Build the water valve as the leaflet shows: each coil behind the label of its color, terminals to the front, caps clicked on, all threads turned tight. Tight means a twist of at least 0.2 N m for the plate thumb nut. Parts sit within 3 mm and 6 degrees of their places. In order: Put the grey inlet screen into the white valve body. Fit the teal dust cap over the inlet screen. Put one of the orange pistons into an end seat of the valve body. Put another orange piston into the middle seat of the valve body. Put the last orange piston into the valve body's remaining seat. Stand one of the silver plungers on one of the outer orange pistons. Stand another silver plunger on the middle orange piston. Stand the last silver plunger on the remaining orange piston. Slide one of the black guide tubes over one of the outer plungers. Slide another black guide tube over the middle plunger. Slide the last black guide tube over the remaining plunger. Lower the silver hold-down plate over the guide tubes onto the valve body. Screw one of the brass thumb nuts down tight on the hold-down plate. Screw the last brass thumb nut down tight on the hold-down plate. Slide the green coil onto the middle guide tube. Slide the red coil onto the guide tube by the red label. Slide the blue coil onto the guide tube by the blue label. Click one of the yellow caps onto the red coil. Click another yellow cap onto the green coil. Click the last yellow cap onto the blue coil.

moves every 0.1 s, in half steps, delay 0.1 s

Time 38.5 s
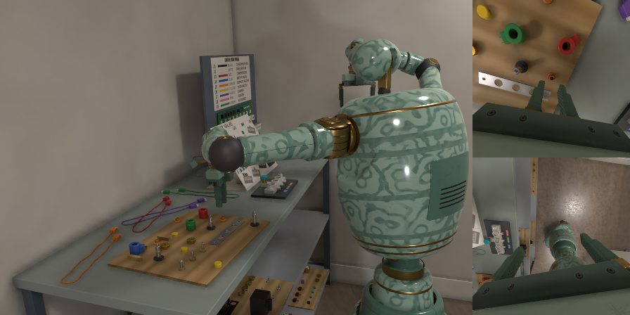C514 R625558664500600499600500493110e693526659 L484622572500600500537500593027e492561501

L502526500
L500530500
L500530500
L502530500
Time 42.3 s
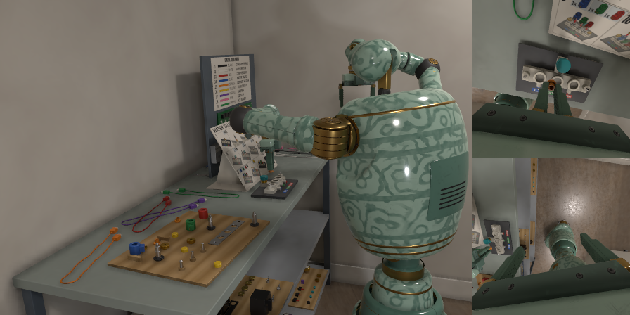C514 R625558664500600499600500493110e693526659 L534616652500600499537501593012e508552585

L531530551
L511542521
L499536506
L498522501
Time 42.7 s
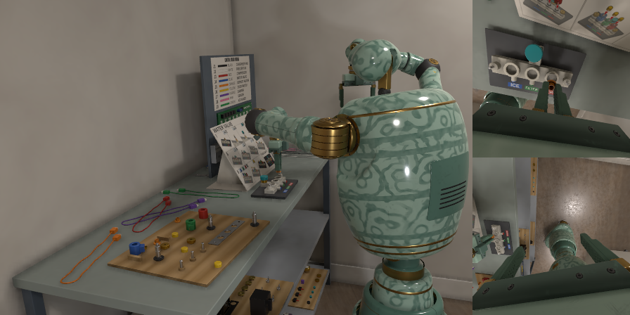C514 R625558664500600499600500493110e693526659 L542621663500600500537500593012e519557595

L500510498
hold
hold
hold
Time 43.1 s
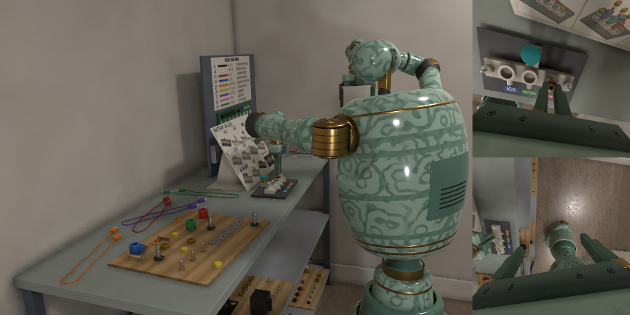C514 R625558664500600499600500493110e693526659 L541625664500600500537500593012e519559595

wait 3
L500500500
L498504501
L498506501
L500506500
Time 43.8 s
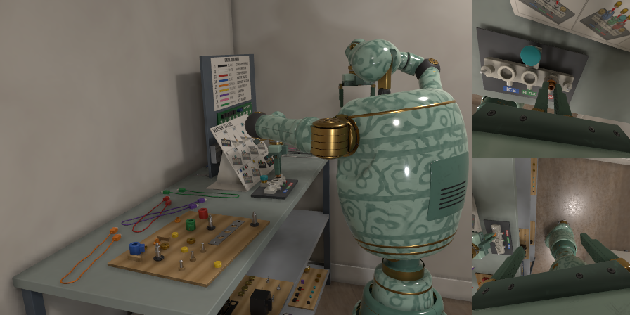C514 R625558664500600499600500493110e693526659 L541625664500600500537500593012e519559595

L500506498
L500508498
L500508498
L500508500
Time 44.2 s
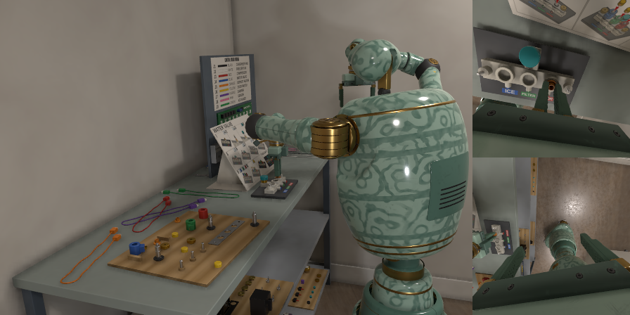C514 R625558664500600499600500493110e693526659 L541627664500600500537500593012e519560595

L500506500
L500504500
L500504498
hold
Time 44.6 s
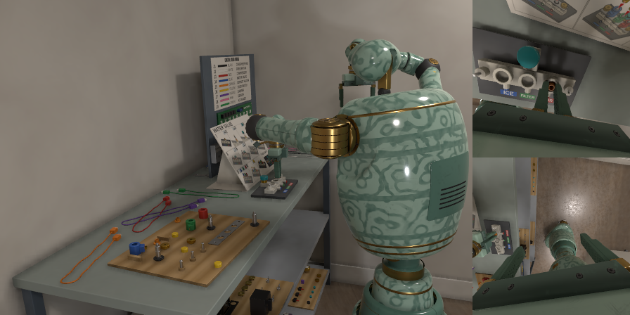C514 R625558664500600499600500493110e693526659 L541628664500600500537500593012e520561596

hold
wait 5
L500500500500500500510
L500498500
hold
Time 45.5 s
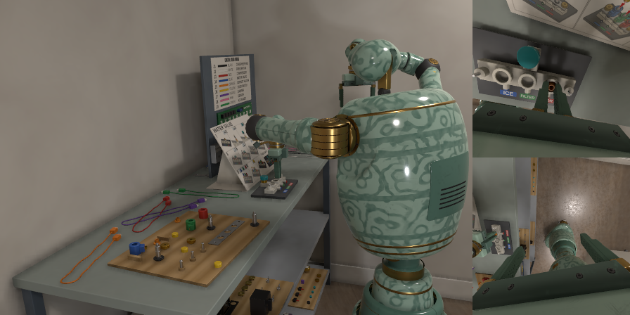C514 R625558664500600499600500493110e693526659 L541629664500600500537500593020e520561596

hold
L500478498
L495460495500500500506
L475454475
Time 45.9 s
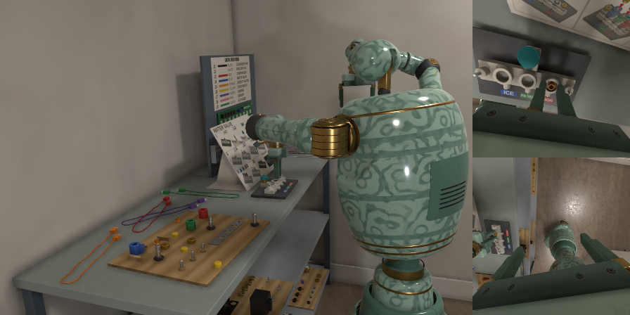C514 R625558664500600499600500493110e693526659 L541627664500600500537500593022e519560595

L452456453
L433472436
L424488430
L421496427
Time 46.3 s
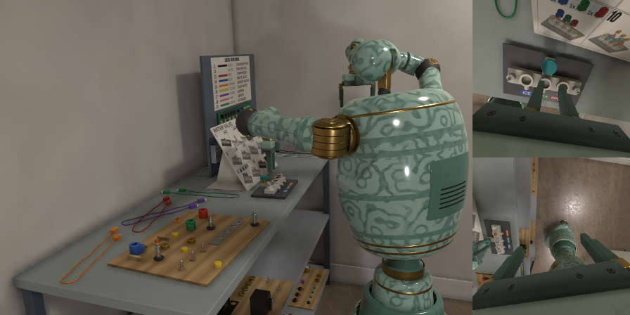C514 R625558664500600499600500493110e693526659 L532618655500600501537499593028e509555587

L421496427
L421496427
L421496427
L423498426
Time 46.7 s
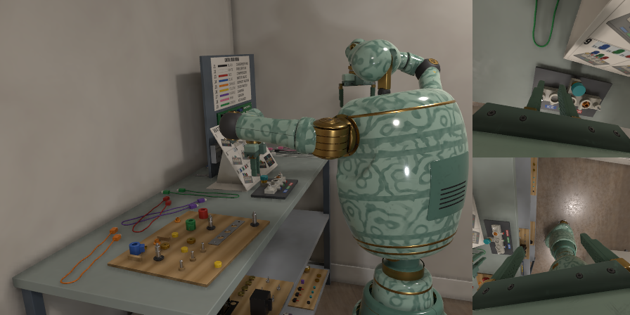C514 R625558664500600499600500493110e693526659 L515618640500600501537499593028e497555570

L423498426
L421496427
L421496427
L423496428
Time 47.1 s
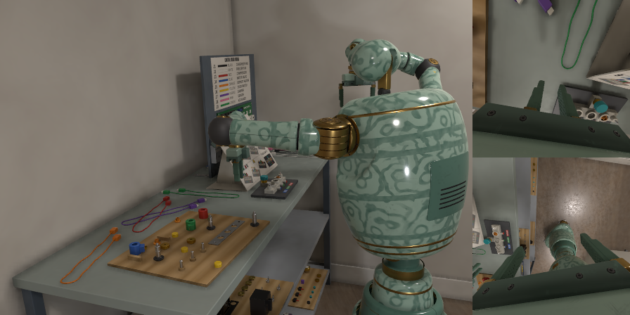C514 R625558664500600499600500493110e693526659 L497617624500600501537499593028e489555552

L423498428
L423498428
L423496428
L423496428500500502500
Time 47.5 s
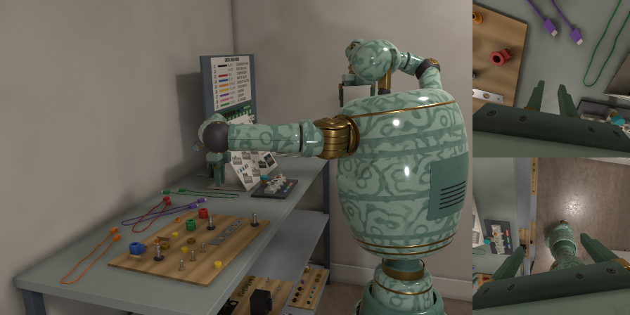C514 R625558664500600499600500493110e693526659 L480617609501600500537499593028e486557537

L423496428
L423496428
L424498430
L424500430
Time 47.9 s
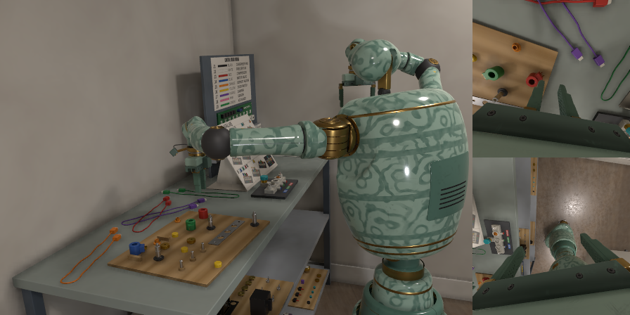C514 R625558664500600499600500493110e693526659 L463616593500600500538500593028e486559524

L426502431
L441512445
L459522463
L479524483
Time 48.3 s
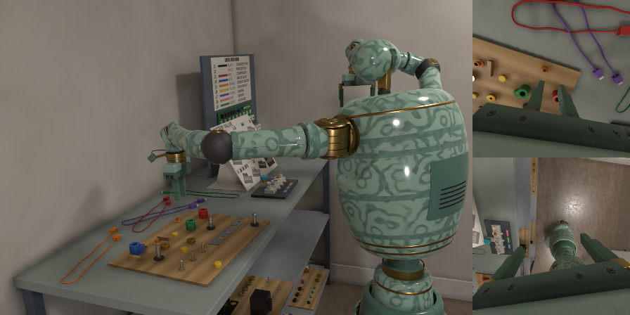C514 R625558664500600499600500493110e693526659 L448617579501600500538500593028e487560518

L495520495
L500512498
hold
hold
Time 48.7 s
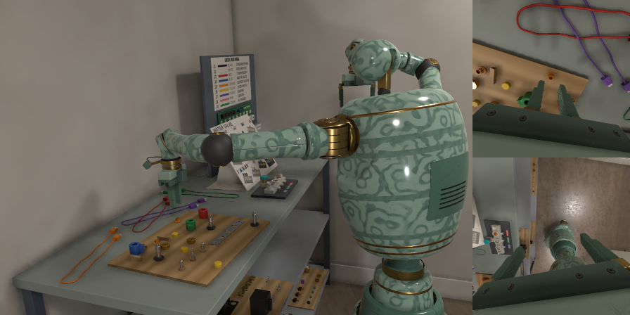C514 R625558664500600499600500493110e693526659 L445622577500600500537500593028e487562518

hold
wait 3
L500512500
L500526498
L500532498
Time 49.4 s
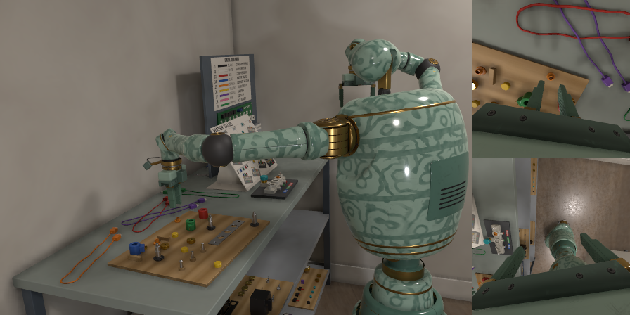C514 R625558664500600499600500493110e693526659 L445623577500600500537500593028e487562518

L500532498
L502530500
L500530498
L500524498e499498504
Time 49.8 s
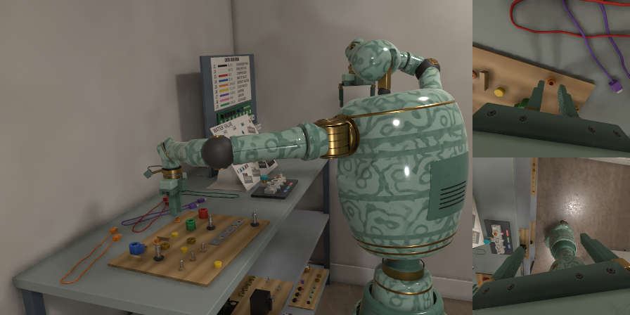C514 R625558664500600499600500493110e693526659 L445630577500600500537500593028e487564519

L500514500
L500504500
L502502499
hold
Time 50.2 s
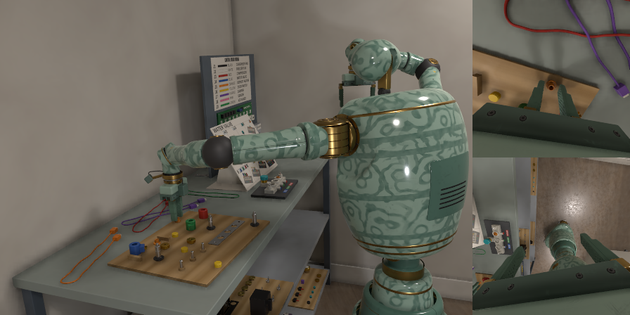C514 R625558664500600499600500493110e693526659 L445634577500600500537500593028e487564519

L500500498500500500472
hold
L500500500
hold
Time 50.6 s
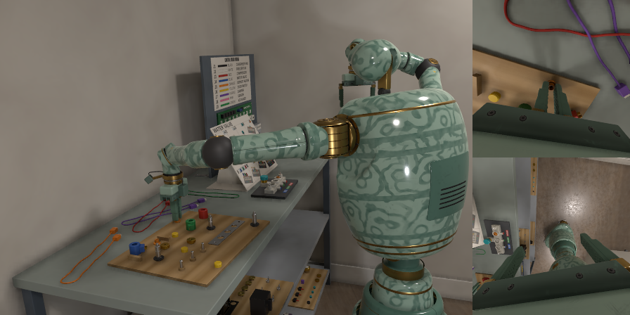C514 R625558664500600499600500493110e693526659 L445634576500600500537500593012e487564519

hold
hold
L500480498
L505460503
L524446518
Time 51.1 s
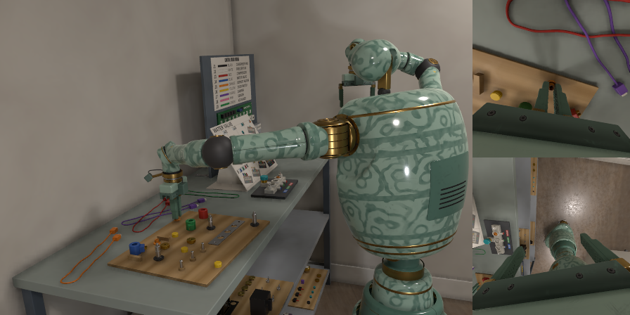C514 R625558664500600499600500493110e693526659 L445631576500600500537500593012e487564519

L546444538
L563460552
L574482561
L577492566
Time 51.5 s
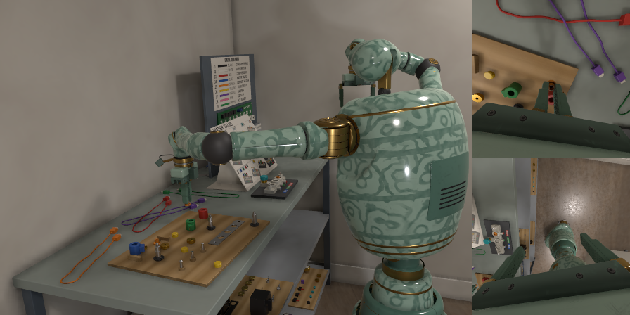C514 R625558664500600499600500493110e693526659 L456622585500600500537500593012e487561520

L579494566
L579492564
L579492564
L577492564
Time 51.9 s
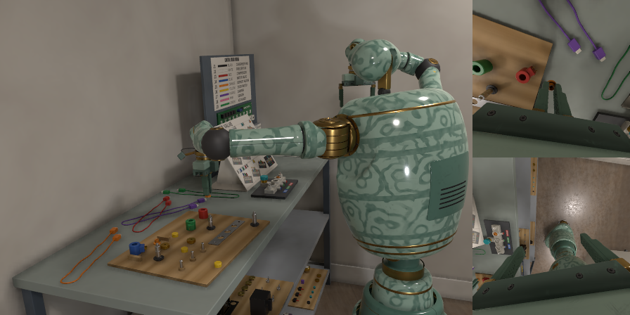C514 R625558664500600499600500493110e693526659 L473620600500600500537500593012e486560528

L577492564e502484560
L579492564
L579492564
L577492564
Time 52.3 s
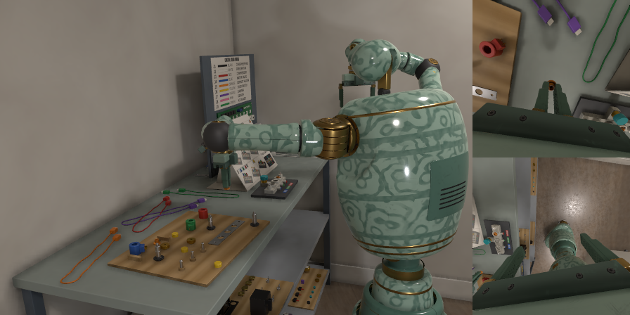C514 R625558664500600499600500493110e693526659 L490619614500600500537500593011e487557540

L577492564
L577492564
L577492564
L577492564
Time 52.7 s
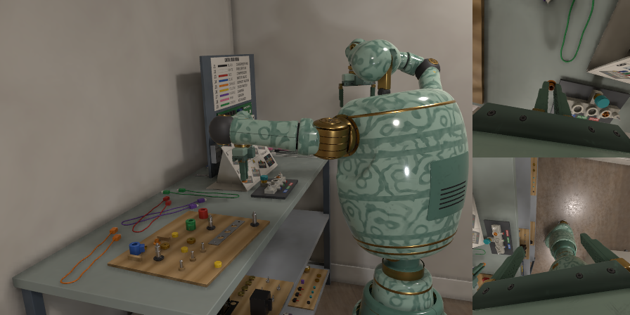C514 R625558664500600499600500493110e693526659 L507617628499600500537501593011e490555556

L579492564
L577492564
L577494564500500498500
L575502563
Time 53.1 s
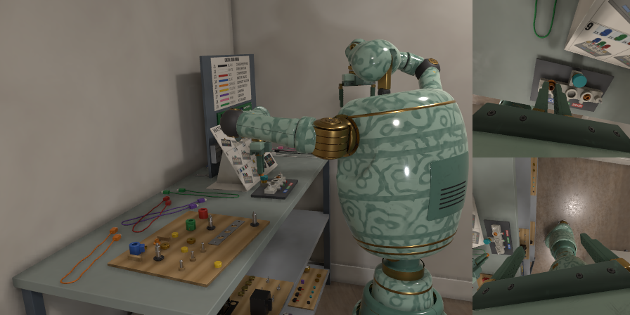C514 R625558664500600499600500493110e693526659 L524616643499600500537501593011e499553573

L570514558
L546530538
L521540517
L503536503
